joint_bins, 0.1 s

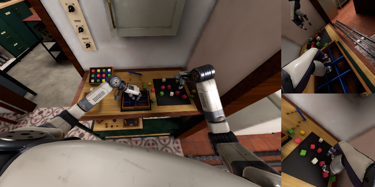R joints 32 19 -23 106 23 -90 15, 588 -155 154, 0 0 -100, 97 24 0, 21, tips 15 21 124, 16 72 125, 6 44 75, -10 40 66, -21 39 59. L joints 23 35 -33 102 69 -68 -43, 486 126 46, 3 -8 -100, -27 96 -8, 0, tips 15 -40 124, 23 -54 125, 6 -54 125, -10 -42 56, -22 -41 51. Torso joints 782. Base. Camera 121 14 643, 57 11 -81, 20 -98 0

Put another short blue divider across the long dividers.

128 128 128 128 128 128 128 56 128 128 128 128 128 128 128 128 128 128 128 128 128 128 128 128 128 128 127 128 129 127 0 128 128 128 128 128 128 128 128 128 128 128 128 128 128 128 128 128 128 128
